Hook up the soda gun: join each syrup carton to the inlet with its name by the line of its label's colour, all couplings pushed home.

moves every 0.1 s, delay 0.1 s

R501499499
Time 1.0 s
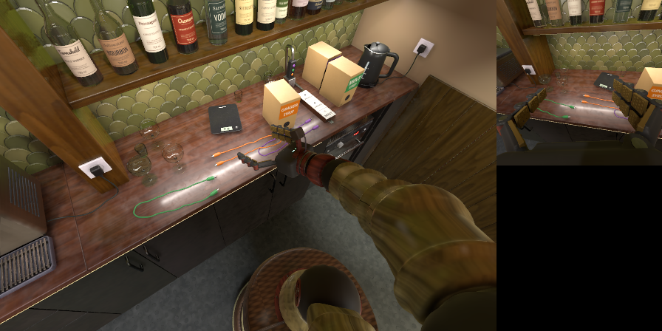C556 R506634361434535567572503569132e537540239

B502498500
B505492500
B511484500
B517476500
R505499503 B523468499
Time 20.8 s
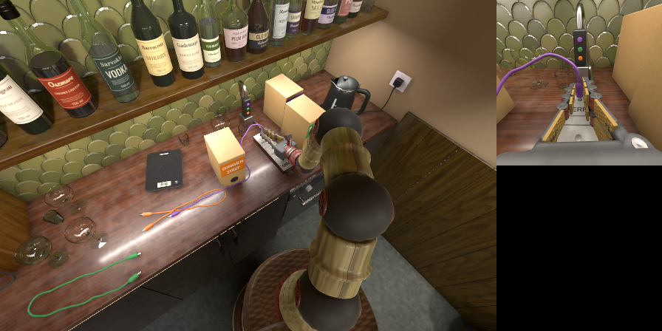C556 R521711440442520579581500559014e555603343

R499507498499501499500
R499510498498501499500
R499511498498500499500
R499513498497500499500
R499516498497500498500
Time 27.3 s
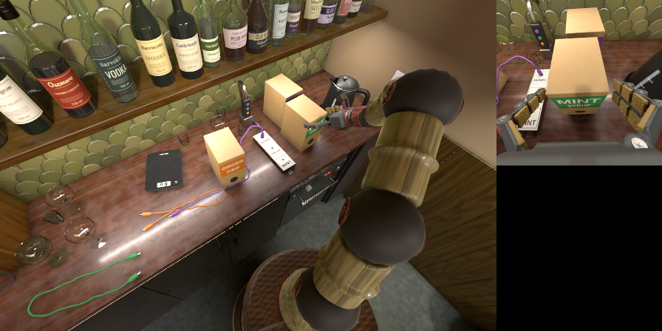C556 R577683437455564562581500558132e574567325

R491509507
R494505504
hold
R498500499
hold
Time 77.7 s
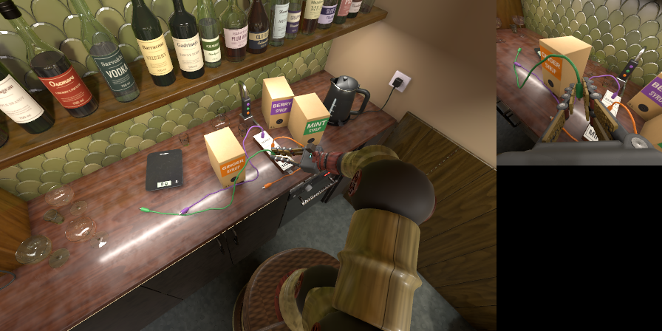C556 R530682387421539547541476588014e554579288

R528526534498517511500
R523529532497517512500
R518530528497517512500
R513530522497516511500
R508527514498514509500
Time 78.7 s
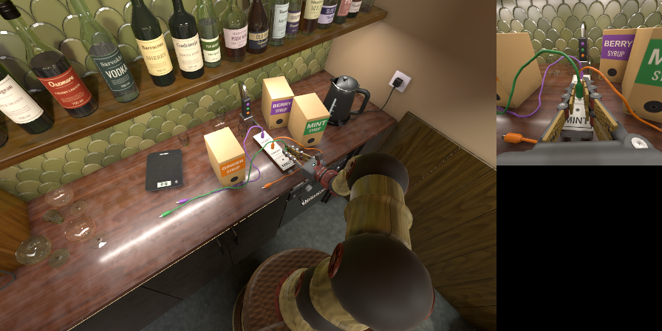C556 R545704407439520577578499562014e565600307

hold
hold
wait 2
R497498498
R496498498
hold
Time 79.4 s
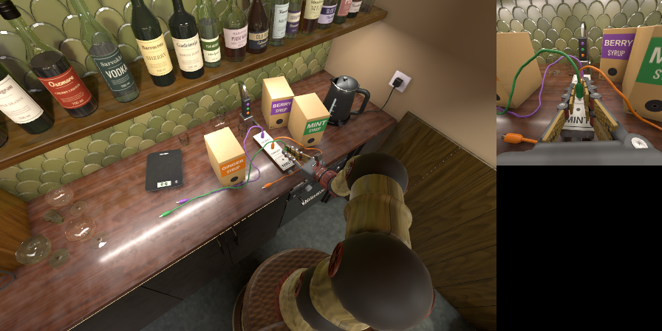C556 R545704407439520577578499562014e565600308

hold
hold
R500502498
R500506496
R500510495500500501500
R500512495
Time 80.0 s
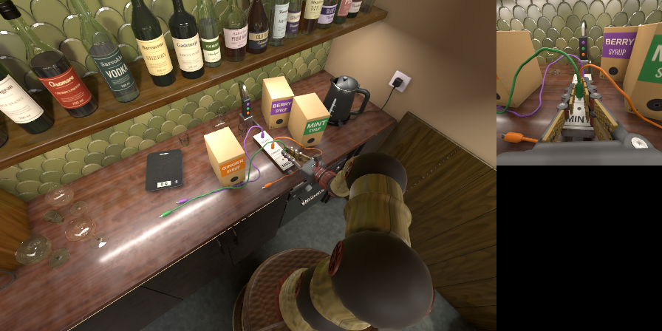C556 R544705407439520577578499563014e565601308

R500512496
R500510497
R500508498
R499508498
R499508498499501499500
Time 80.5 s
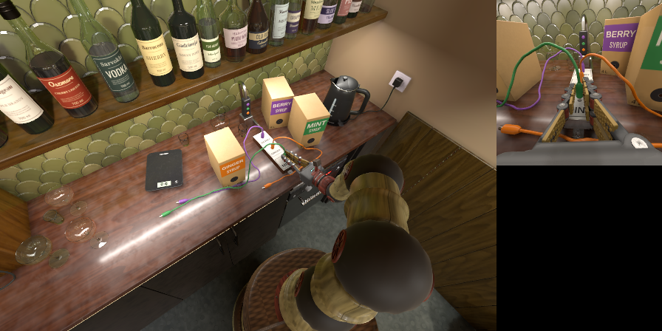C556 R545711406439519577578500563014e566606310

R499509498
R499509498498500498500
R499511498
R499513498497500498500
R499514498
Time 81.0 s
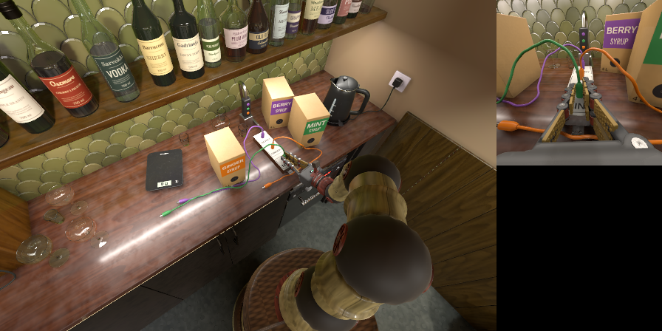C556 R545714407439519577578500563014e567608313

R499516498496501498500
R499518498
hold
hold
R499516498
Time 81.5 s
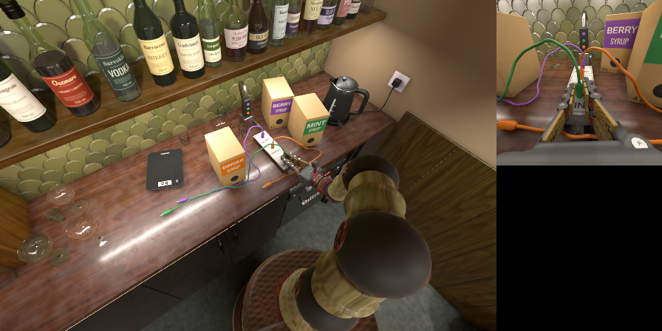C556 R545715408439519577578499563014e568609316

R499514498
R499511498496501499500
R499508498497501499500
R499505498
R500502498498501500500
R500499498
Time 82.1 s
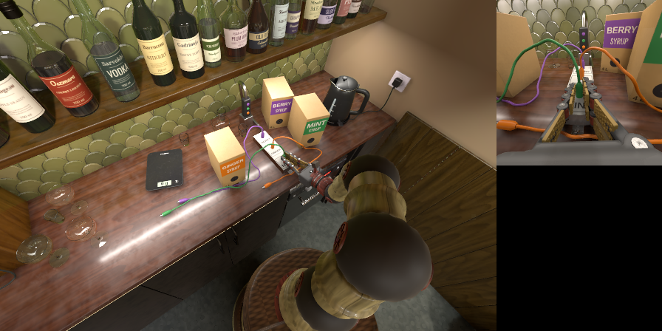C556 R545714407439519577578499562014e567608314

R500498498499500500500
hold
hold
R500498498500500500519
hold
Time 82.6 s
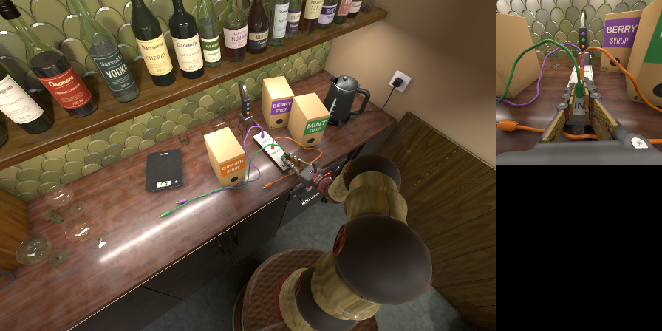C556 R545714406439519577578500562014e567607312

hold
hold
hold
hold
R498498499
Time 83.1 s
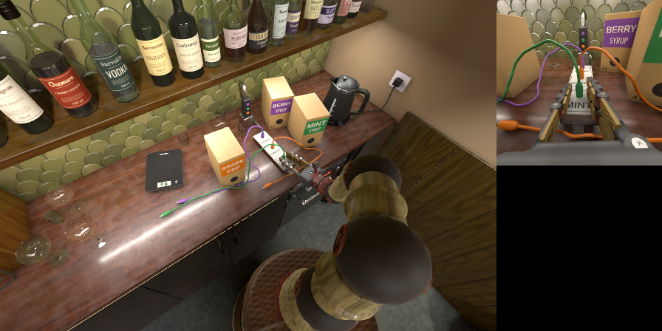C556 R545714406439519577578500562034e567607312

hold
R500498498
R503498495
R506497491
R508495487
